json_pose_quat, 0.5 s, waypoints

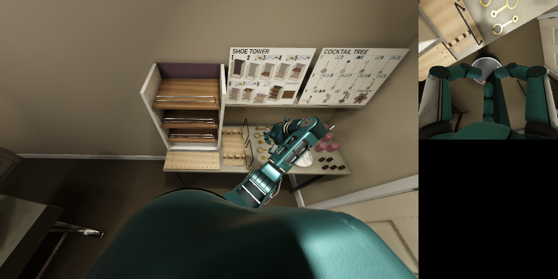R 306 -458 329, 2 -1 -100, -99 -13 -2, 27, tips 0 -21 136, 19 11 137, -19 11 136. Base. Head -23 56. Camera 95 -29 931, 52 -22 -83, -39 -92 0
{"arm": {"position": [0.306, -0.458, 0.329], "rotation": [0.004, -0.752, 0.659, -0.012], "gripper": 0.027, "thumb": [0.000, -0.021, 0.136], "index": [0.019, 0.011, 0.137], "middle": [-0.019, 0.011, 0.136]}, "base": [0.000, 0.000, 0.000], "head": [-0.402, 0.976]}

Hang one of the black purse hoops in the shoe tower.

{"arm": {"position": [0.291, -0.471, 0.318], "rotation": [0.000, -0.743, 0.669, -0.001]}}
